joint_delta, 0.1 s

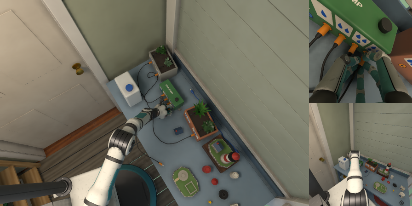R joints -50 78 72 77 -24 62, 602 491 32, 65 15 -75, -1 -98 -21, 9, tips 0 -12 146, 21 -6 145, 7 10 146, -7 9 145, -11 -3 145. Torso joints 874. Base. Camera 418 92 1474, 7 32 -95, 95 -32 -4

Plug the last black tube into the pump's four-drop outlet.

R500501496506501493491t499515490i492503496m487481484r506490494l513506491 B500500500
